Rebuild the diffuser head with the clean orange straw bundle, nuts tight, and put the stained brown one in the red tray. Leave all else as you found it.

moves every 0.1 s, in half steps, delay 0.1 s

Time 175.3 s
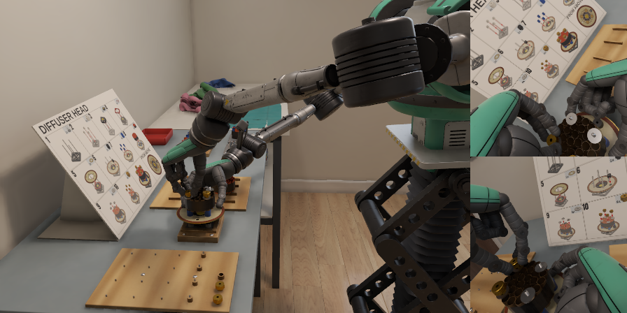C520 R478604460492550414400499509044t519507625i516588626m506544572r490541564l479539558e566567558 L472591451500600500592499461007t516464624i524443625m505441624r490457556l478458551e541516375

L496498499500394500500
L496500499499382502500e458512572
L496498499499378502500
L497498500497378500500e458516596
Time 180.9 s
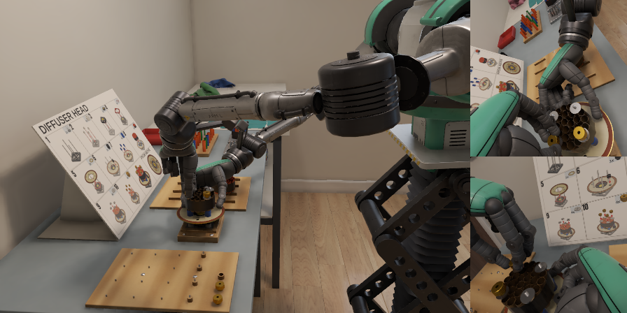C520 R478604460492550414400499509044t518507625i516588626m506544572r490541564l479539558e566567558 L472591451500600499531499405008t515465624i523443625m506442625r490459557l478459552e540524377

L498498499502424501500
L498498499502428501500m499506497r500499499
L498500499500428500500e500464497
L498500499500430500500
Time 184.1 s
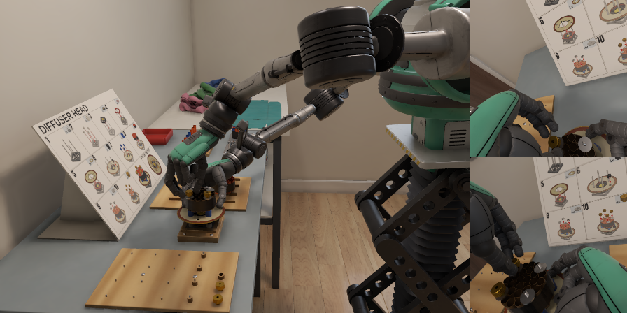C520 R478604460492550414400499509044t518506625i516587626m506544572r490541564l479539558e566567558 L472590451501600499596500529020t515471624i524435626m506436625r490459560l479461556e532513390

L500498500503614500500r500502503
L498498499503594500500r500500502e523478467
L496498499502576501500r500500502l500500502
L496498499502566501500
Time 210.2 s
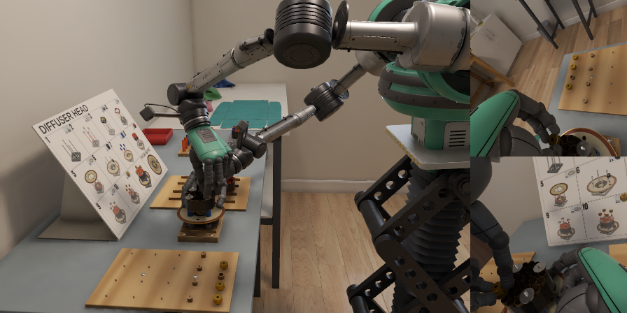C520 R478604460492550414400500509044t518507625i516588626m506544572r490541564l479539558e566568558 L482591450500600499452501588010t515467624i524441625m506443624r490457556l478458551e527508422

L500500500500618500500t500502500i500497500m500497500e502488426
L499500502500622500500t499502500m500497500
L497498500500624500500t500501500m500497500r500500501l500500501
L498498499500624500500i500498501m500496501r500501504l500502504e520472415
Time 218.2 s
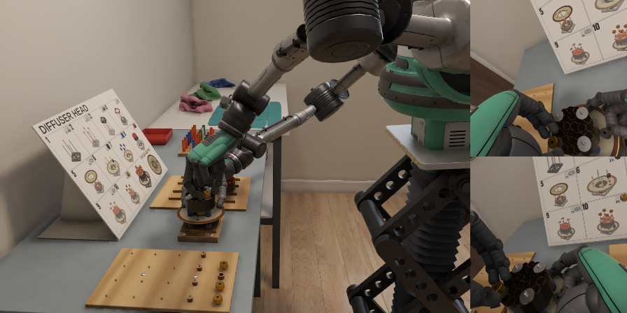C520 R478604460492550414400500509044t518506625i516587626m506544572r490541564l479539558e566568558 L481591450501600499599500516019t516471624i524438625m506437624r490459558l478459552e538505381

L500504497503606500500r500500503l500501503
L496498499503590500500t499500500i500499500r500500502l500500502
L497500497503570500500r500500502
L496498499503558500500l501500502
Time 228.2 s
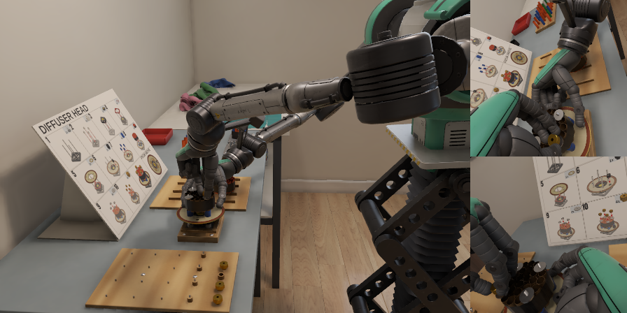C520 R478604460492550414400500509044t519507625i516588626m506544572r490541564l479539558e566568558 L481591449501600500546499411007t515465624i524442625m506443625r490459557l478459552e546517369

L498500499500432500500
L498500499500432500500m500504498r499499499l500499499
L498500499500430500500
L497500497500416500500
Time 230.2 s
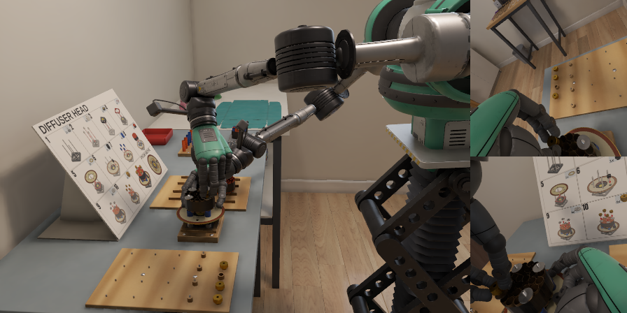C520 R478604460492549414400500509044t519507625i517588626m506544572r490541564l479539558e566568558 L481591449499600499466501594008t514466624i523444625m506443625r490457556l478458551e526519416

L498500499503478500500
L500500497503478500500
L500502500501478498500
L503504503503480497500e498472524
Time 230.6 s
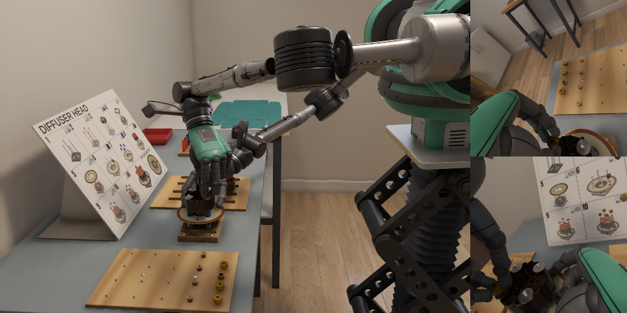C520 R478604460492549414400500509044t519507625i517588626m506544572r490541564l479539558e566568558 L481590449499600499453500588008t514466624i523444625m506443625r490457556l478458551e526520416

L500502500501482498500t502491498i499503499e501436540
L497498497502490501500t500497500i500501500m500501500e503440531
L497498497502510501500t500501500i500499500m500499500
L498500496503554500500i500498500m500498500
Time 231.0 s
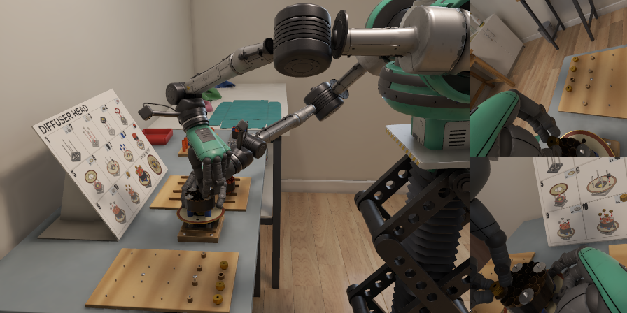C520 R478604460492549414400500509044t518507625i516588626m506544572r490541564l479539558e566568558 L481591450500600499444501583009t514467625i523444625m506442625r490457556l478458551e527511423

L498502496503594497500t500501499i500498500m500497500e502474454
L498502499500616497500t500501499i500497500m500497500e503480437
L500500500501622498500t500503499i500494500m500495500r500501502l500501501
L500500500501624498500i500494500l500501502
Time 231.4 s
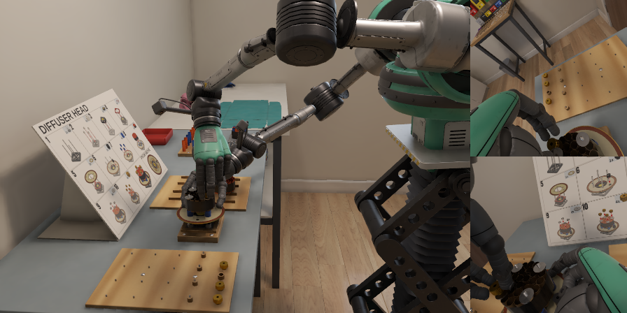C520 R478604460492550414400500509044t518507625i516588626m506544572r490541564l479539558e566568558 L481591449500600499506501600016t515471624i523441625m506439625r490457556l478458551e527505411

L500500500501626498500t500502500r500502506l501502505e520470415
L500500500501626498500r500501504l501501503e524488400
L500500500501626498500t500499500l501502505e534504388
L500502500501624498500r500500502l501501504e545522384
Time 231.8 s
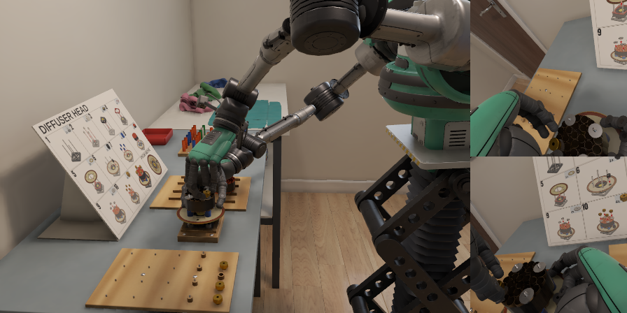C520 R478604460492550414400500509044t518507625i516588626m506544572r490541564l479539558e566568558 L481590449500600500582500557022t515473624i523436625m506436625r490459561l478460555e533502392

L500500500503622500500r500500502e553532388
L500498500502614501500r500500502l500500502
L501500498502606501500r500500502
L498502499503590500500r500500502l500500501
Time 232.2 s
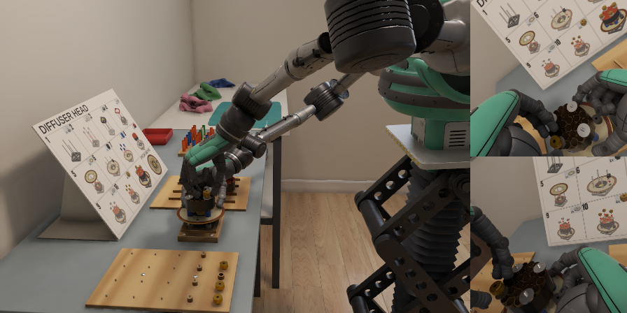C520 R478604460492550414400500509044t518506625i516587626m506544572r490541564l479539558e566568558 L481590449500600499599499487021t515472624i523436625m506436625r490459563l479461559e540506377

L496500499503572500500m500499500
L496498499503560500500r500500501
L496498499503556500500r500501501
L496498499502556501500e503532490
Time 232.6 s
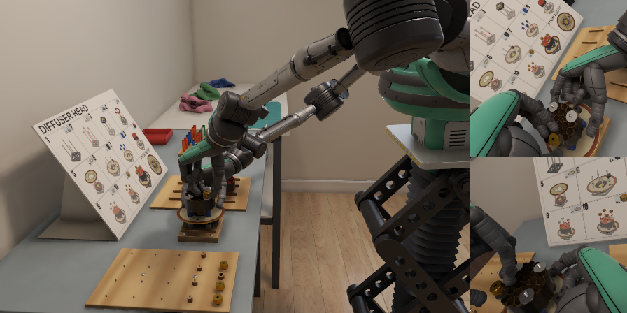C520 R478604460492550414400500509044t518507625i516588626m506544572r490541564l479539558e566568558 L481590449500600499573499432022t515472624i523436625m506435625r490459565l478461560e544504373

L497500500500560500500e503570484
L500502500500564500500e501580490
L500502500500568500500e499576502
L498498499500578500500e488568521
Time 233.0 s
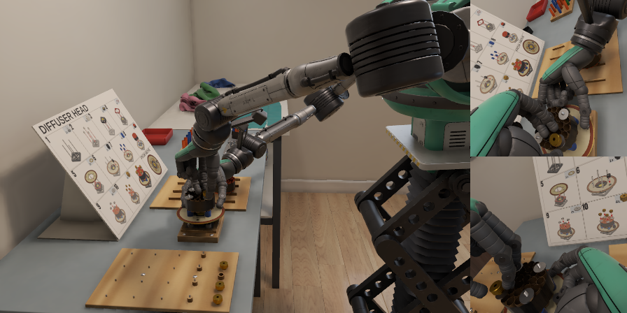C520 R478604460492550414400500509044t518507625i516588626m506544572r490541564l479539558e566568558 L481590449500600499538499408022t515472624i523436625m506435625r490460566l478461560e544518371

L500502500500598500500
L500502503500616500500
L497498503500626500500
L499500502500626500500t500496500i500504500m500504500e442506621
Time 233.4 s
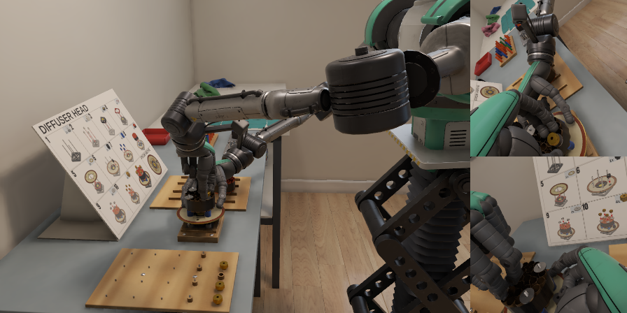C520 R478604460492550414400500510044t518507625i516588626m506544572r490541564l479539558e566568558 L481590449500600500468500405022t515472624i523436625m506435625r490460566l478461560e536527385

L503500503500626500500
L502496501497604500500i500504500
L500496503497558500500t500497500i500504500m500504500
Lt500497500
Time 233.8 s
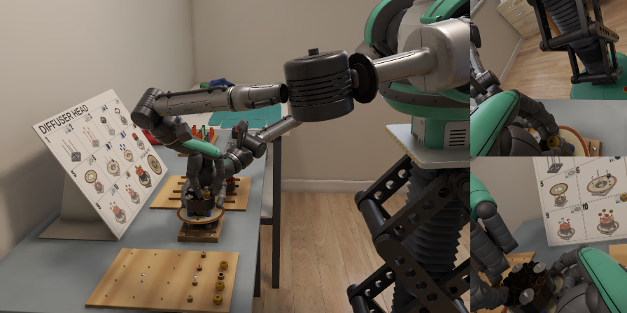C520 R478604460492550414400500509044t518506625i516587626m506544572r490541564l479539558e566568558 L482591449500600501413501451015t515469624i523439625m506439625r490460566l479461560e529527403

Lt500498500i500501500m501500500
Lt501494498i500501499m500500499r500499498l500500498
Lt501489496i499504498m500503498r500500497l501500497
L498500499497478500500t501488496
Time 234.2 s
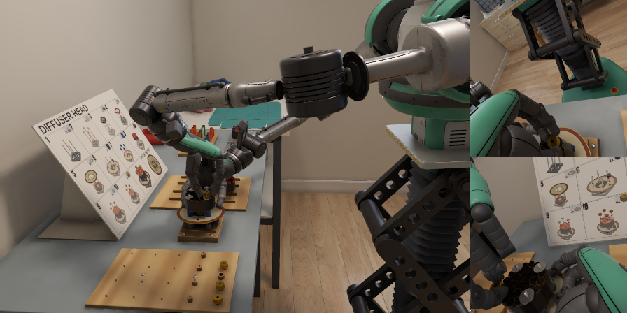C520 R478604460492550414400500509044t518506625i516587626m506544572r490541564l479539558e566568558 L482590449500600500409500458011t515467624i523442625m506440624r490460565l478461559e528527406

L497500497499432502500t501488496i499505498m500505498r500500497l501499497e515498429
L497500497500392500500r500500497
L498500496502376501500t501490497i499506498l500500498e546494374
L497500497502376501500r500500497l500500498
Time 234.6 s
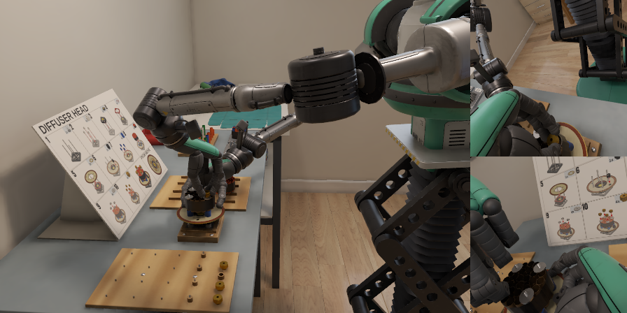C520 R478604460492550414400500509044t518507625i516588626m506544572r490541564l479539558e566568558 L481591449500600499442499418008t515464623i524442624m506441624r490460561l479460555e534527387

L497500497502380501500m500505498l500500498
L496498499502388501500e549468423
L496498499503404503500t501491497r500499498l500499498
L497500497503418503500e527458465
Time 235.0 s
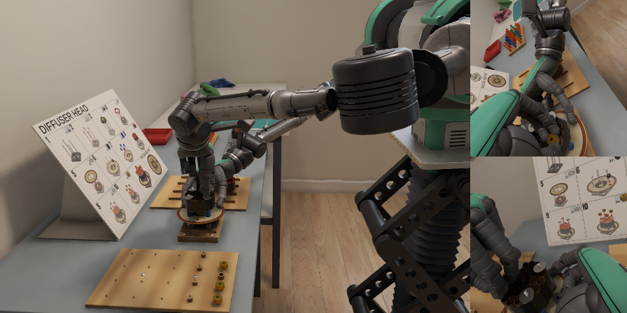C520 R478604460492550414400500510044t518507625i516588626m506544572r490541564l479539558e566568558 L481590449501600499520499402008t515464623i524442625m507441624r490460559l479460553e544521371

L497500497502426501500
L497500497500428500500r500499498l500499499
L497500497500430500500e501472498
L497500497500432500500
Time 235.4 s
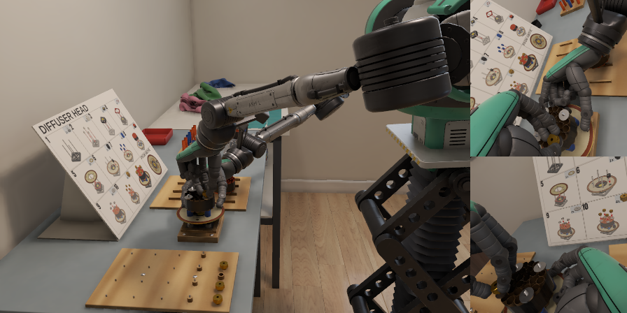C520 R478604460492550414400500509044t519507625i516588626m506544572r490541564l479539558e566567558 L481590449501600500567499426008t515464623i524442625m507441624r490459557l478459552e546515369

L496500499499430502500r499498499
L496500499497416500500
L496500499499402502500e469512537
L496500499499390502500
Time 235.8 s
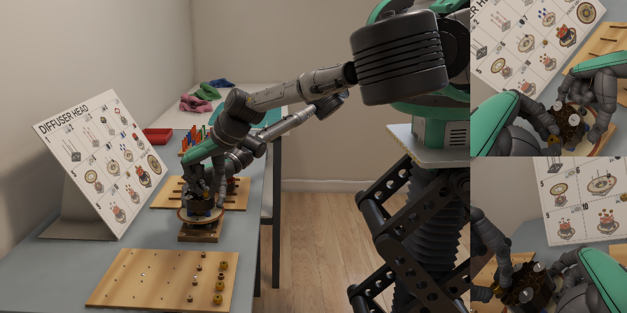C520 R478604460492550414400500509044t519507625i516588626m506544572r490541564l479539558e566568558 L481590449501600500596499472008t516465623i524442625m507441624r490457556l478458551e543516372

L496500499500382500500e449510572
L496500499500376500500
L497500497497374500500
L498502499498374499500e459528601
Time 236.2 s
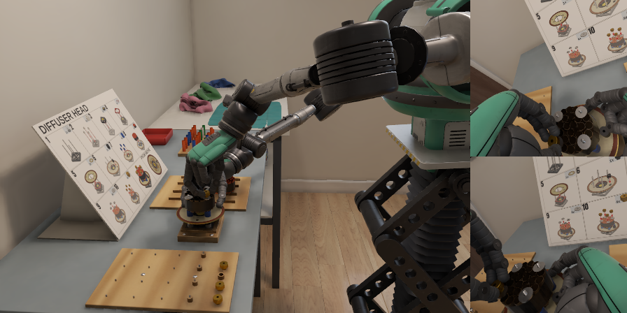C520 R478604460492549413400500509044t519507625i516588626m506544572r490541564l479539558e566568558 L481590449500600501585500553008t515466623i523444624m506442624r490457556l478458551e533520388

L498502499498374499500
L500502500498374499500i499503499e476516597
L501502498498376499500e479488593
L500500497498404499500e488472571
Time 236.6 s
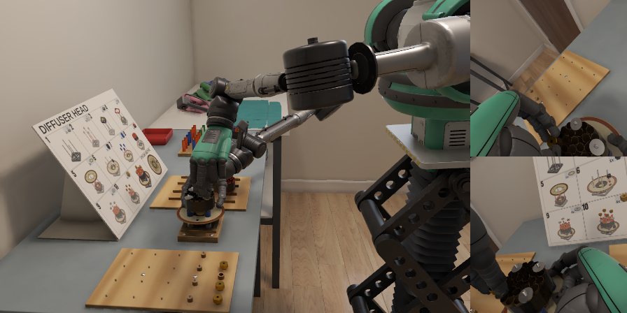C520 R478604460492550414400500509044t519507625i517588626m506544572r490541564l479539558e566568558 L481591449499600500523500597008t514466623i523444624m506442624r489457556l478458551e529524403

L500500497501444498500
L500500497501470498500e498488521
L500500497501478498500
L500500497501480498500e498492512
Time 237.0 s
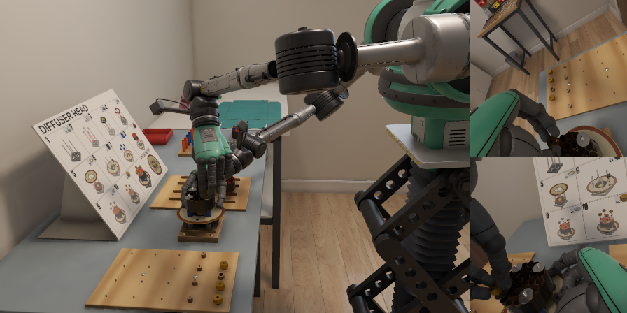C520 R478604460492550414400500509044t518507625i517588626m506544572r490541564l479539558e566568558 L481590449500600499473501596008t514466623i523444624m506442624r489457556l478458551e527520414

L500500500501480498500
L500500500501480498500
L500500497501480498500
L500500497503480500500
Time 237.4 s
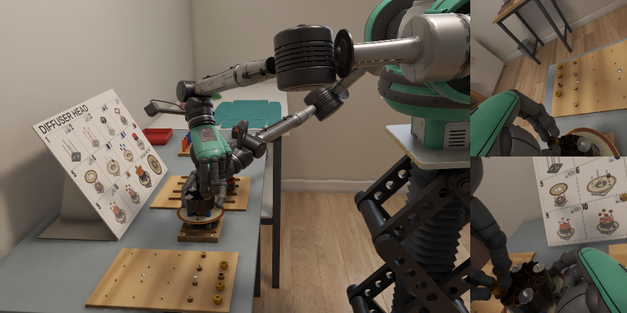C520 R478604460492550414400500509044t519507625i517587626m506544572r490541564l479539558e566568558 L481590449500600499460501592008t514466623i523444624m506442624r489457556l478458551e526520416

L500500500503482500500
L500502500501482498500t503488497e500496513
L505504504500482497500e500464528
L500500500501482498500t502491497i500502499m500503499e501432543
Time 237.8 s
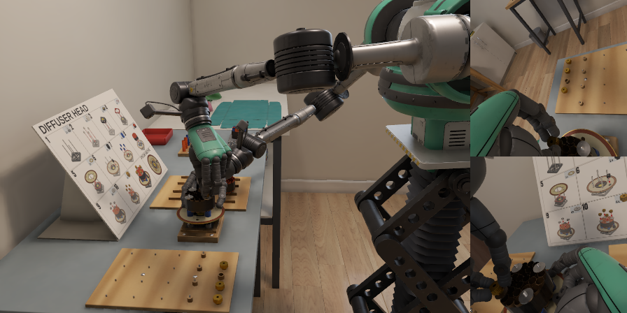C520 R478604460492550414400500509044t518507625i516587626m506544572r490541564l479539558e566568558 L481591449500600499448501585008t514466624i523444624m506442624r489457556l478458551e526518419

L498498496502490501500t500497499i500501500m500501500e502442528
L497498495502508501500t499501500i499500500m500499500
L498500496503550500500t499501500i500499500m500499500
L498502496503590497500t500501500i500497500m500497500e501476459
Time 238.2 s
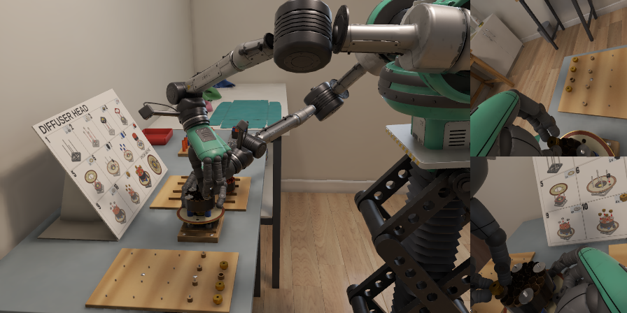C520 R478604460492549414400500509044t518507625i516588626m506544572r490541564l479539558e566568558 L481590449500600499448501586011t514468624i523443624m506441624r489457556l478458551e527509421

L500500500501614498500t500501499i500497500m500497500e502476442
L499500502501622498500i500497500
L500498500501626498500e512470424
L501502498500626500500
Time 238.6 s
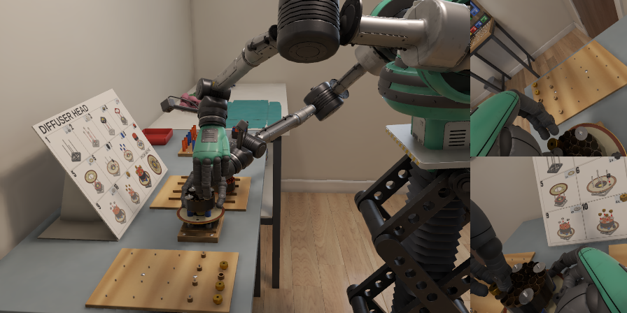C520 R478604460492550414400500509044t518506625i516587626m506544572r490541564l479539558e566568558 L481590449500600500515500599016t515471624i523441624m507439624r489457556l478458551e527505412

L500502500501626498500e524486403
Re500500500 L500500500501624498500t499498499e534508388
L501500498501624498500e544522383
L501500498503624500500t499498500e553526388
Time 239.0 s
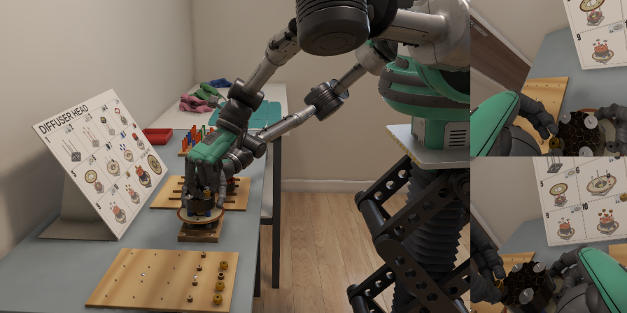C520 R478604460492550414400500509044t518507625i516588626m506544572r490541564l479539558e566568558 L481590449500600500591500540017t514471623i523440624m507438624r489457556l478458551e535503387

L500502500502616501500
L498500499502606501500i500498500m500499500r500501502l500501501
L498500499501592498500t501501501i500497501m500498501l500500503
L498500499503574500500
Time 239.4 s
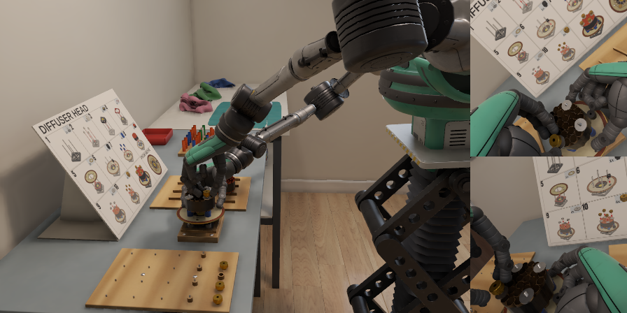C520 R478604460492550414400500509044t518507625i516588626m506544572r490541564l479539558e566567558 L481590449500600499593499463016t514469623i523439624m507438624r490457557l478459552e543504374

L496500499503560500500r500500502l500500502
L496500499503554500500r500500503l500500502
L496498499502554501500t500501500i501499500m500499500r500500504l501502503e503528490
L497500500500560500500r500500504e505564481
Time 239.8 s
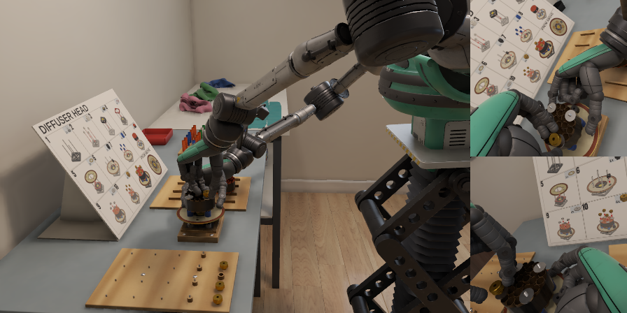C520 R478604460492550414400500509044t518507625i516588626m506544572r490541564l479539558e566567558 L481590449500600499571499430019t515470624i523437625m507436625r490458559l477459554e544503373

L498502499500564500500r500502504l501501502e506578484
L500498500502566501500r500502504l500500502e498574499
L500500500500574500500e490572515
L500502500498594499500
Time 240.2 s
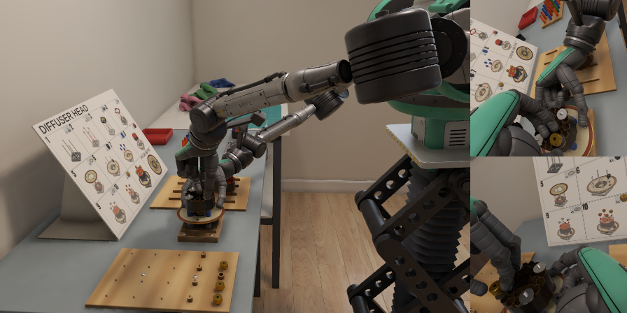C520 R478604460492550414400500510044t518507625i516587626m506544572r490541564l479539558e566567558 L481590449500600499529500404021t515471624i524436625m507436625r490460565l478460558e544520372

L499502502500614500500l501500501
L497500503501624498500
L500500503500626500500t500497500i500503500m500503500l501501501e439510619
L502496504500626500500t500496500i500505500m500504500
